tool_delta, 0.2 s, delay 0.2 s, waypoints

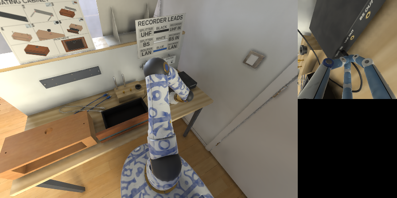R 143 691 611, -33 76 57, 39 65 -65, 0, tips 0 -2 144, 6 5 146, -8 5 147. Base. Camera 1522, 0 75 66, 100 0 0

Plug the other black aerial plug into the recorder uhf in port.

R499499501501499500541t500524481i466479466m535480466 B500500500
